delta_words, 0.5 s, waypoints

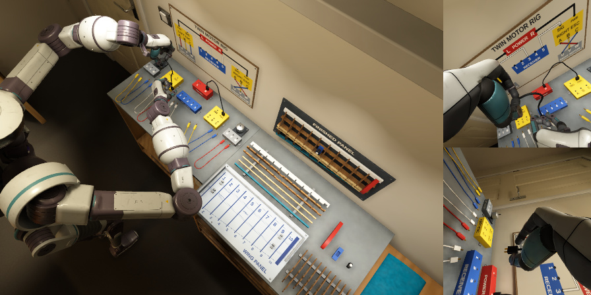R -270 1267 951, 47 62 63, -57 -33 75, 14, tips 21 34 154, 23 82 155, 9 54 93. L -271 1072 962, 0 100 -1, -70 0 -71, 0, tips 24 -49 134, 28 -67 135, 9 -56 79. Base. Camera 1421, -1 90 43, 100 1 0

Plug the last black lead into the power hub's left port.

R right 2 away 1 tipaway 0 close 1t500500500i500500500m500500499 L right 0 open 1t502486493i502512494m500500500 B500500500
